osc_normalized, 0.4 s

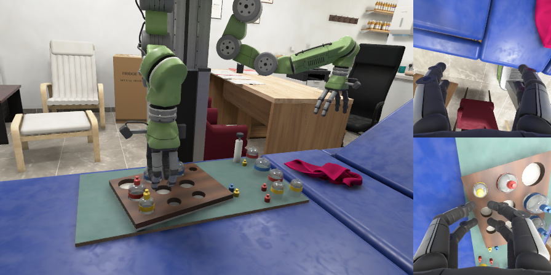R 496 -355 814, -2 0 -100, -98 21 2, 19, tips 19 -18 146, 18 17 146, -18 17 146, -18 -17 146. L 376 468 887, 0 0 -100, 0 -100 0, 126, tips 18 74 147, 18 -74 147, -18 -74 147, -18 74 147. Base. Camera 1025 -590 1134, -78 53 -34, 53 84 7

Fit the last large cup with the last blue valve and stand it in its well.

[-0.042, 0.542, 0.004, -0.012, -0.026, 0.442, 0.69, 0.000, 0.000, 0.000, 0.000, 0.000, 0.000, 0.000, 0.000, 0.000, 0.000, 0.000, 0.000, 0.000, 0.000, 0.000, 0.000, 0.000, 0.000, -1.00, 0.000, 0.000, 0.000, 0.000, 0.000, 0.000, 0.000, 0.000, 0.000, 0.000, 0.000, 0.000, 0.000, 0.000, 0.000]
